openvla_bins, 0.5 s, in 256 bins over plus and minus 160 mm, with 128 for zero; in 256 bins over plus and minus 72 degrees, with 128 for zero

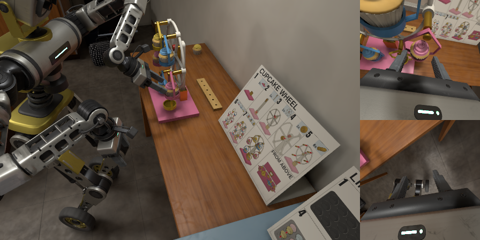R -182 109 791, 21 60 77, 0 79 -61, 64. L -70 -136 942, 74 37 56, 20 68 -71, 64. Base. Camera 768, 0 -72 -70

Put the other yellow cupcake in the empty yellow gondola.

128 128 128 128 128 128 148 105 82 104 121 121 141 190 128 128 128
